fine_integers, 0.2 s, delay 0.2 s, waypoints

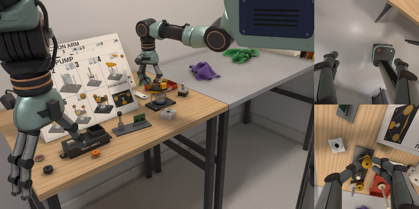R 569 -368 121, 0 0 -100, 99 -12 0, 25, tips 0 -22 145, 12 21 146, -12 20 147. L 376 356 265, 0 0 -100, 0 -100 0, 126, tips 0 75 145, 12 -74 147, -12 -74 147. Base. Camera 4 639 586, 42 -79 -45, -89 -45 -5
56905,-36824,12134,23489,20817,-27,2479,0,-2154,14515,1151,2052,14631,-1152,2019,14703,37644,35613,26512,31403,1,-30,12610,0,7515,14544,1151,-7408,14653,-1152,-7408,14653,0,0,0

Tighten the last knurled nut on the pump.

56990,-37017,12120,12133,28954,-22,2466,0,-2165,14512,1151,1970,14620,-1151,1978,14693,37613,35650,26511,31404,9,-14,12610,0,7516,14543,1151,-7410,14652,-1152,-7410,14652,3,-1,-10
